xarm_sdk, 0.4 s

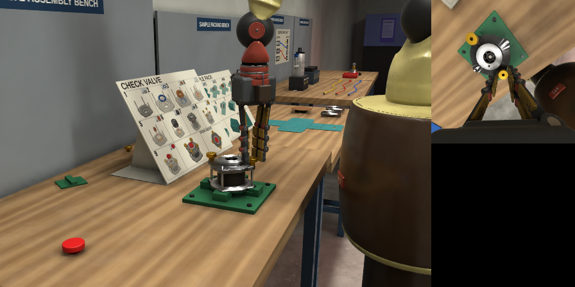R 415 24 116, 0 0 -100, -84 -54 0, 23. Base. Camera 424 966 390, 8 -96 -26, -100 -8 0
arm.set_servo_cartesian([415.2, 23.6, 115.7, -179.9, -0.4, -57.1])
arm.set_gripper_position(148)
base.move(0.0, 0.0, 0.0)

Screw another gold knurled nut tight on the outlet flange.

arm.set_servo_cartesian([415.3, 24.1, 116.2, -179.9, -0.2, -109.6])
arm.set_gripper_position(1)
